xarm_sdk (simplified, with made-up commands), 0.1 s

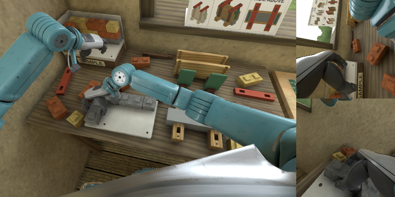R 435 140 44, -27 26 -93, 42 90 13, 52, tips 15 12 124, 21 79 125, 3 78 125. L 616 99 182, 44 26 -86, -51 86 0, 64, tips 15 -7 124, 21 -86 125, 4 -87 125. Base. Camera 129 -16 547, 52 -12 -84, -23 -97 0
right.set_servo_cartesian([435.2, 140.2, 43.9, 171.7, -20.5, 158.0])
right.set_gripper_position(458)
right.move_thumb(15.4, 11.6, 124.4)
right.move_index(21.0, 78.8, 125.2)
right.move_middle(3.4, 78.0, 125.2)
left.set_servo_cartesian([615.8, 98.5, 182.3, -179.9, 30.6, -149.4])
left.set_gripper_position(569)
left.move_thumb(15.0, -7.2, 124.3)
left.move_index(21.1, -86.1, 125.3)
left.move_middle(3.7, -86.8, 124.9)
base.move(0.0, 0.0, 0.0)

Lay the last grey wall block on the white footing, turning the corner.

right.set_servo_cartesian([435.3, 138.5, 57.1, 171.6, -20.5, 158.0])
right.set_gripper_position(550)
right.move_thumb(15.4, 5.2, 124.4)
right.move_index(21.0, 86.3, 125.2)
right.move_middle(3.4, 85.5, 125.2)
left.set_servo_cartesian([615.6, 98.3, 182.7, -179.9, 30.6, -149.4])
left.set_gripper_position(565)
left.move_thumb(15.2, -7.5, 124.3)
left.move_index(21.4, -86.2, 125.3)
left.move_middle(3.7, -86.6, 124.9)
